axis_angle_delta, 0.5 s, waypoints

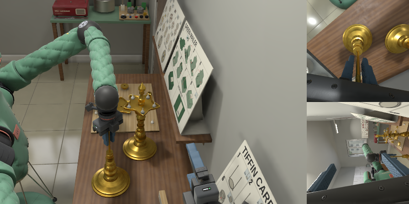R 624 -750 533, 15 99 7, 17 4 -99, 110. L 511 -324 251, 1 0 -100, 89 46 1, 19. Camera 338 -1176 1087, 31 74 -59, 94 -34 5

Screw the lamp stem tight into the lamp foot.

right position: 0.0 0.0 0.0; rotation: -0.76 0.37 0.53 0.5
left position: 0.0 0.1 0.1; rotation: 0.00 0.00 1.00 59.8
